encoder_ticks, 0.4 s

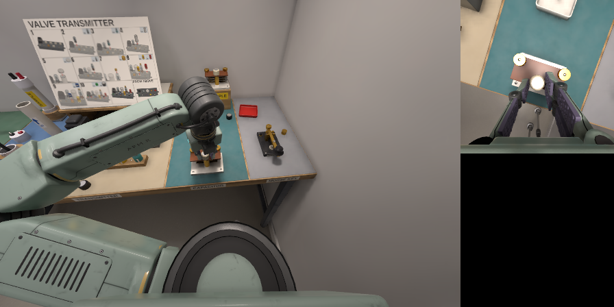R joints -84 101 64 140 -99 -94 98, 568 80 86, 29 12 -95, 40 -92 1, 29. Torso joints 607. Base. Camera 233 -1 482, 64 -1 -76, -1 -100 0
1094,3198,2780,3642,921,973,3160,29,607,0,0,2048

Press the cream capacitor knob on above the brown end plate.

1095,3201,2774,3638,913,969,3161,37,607,0,0,2048
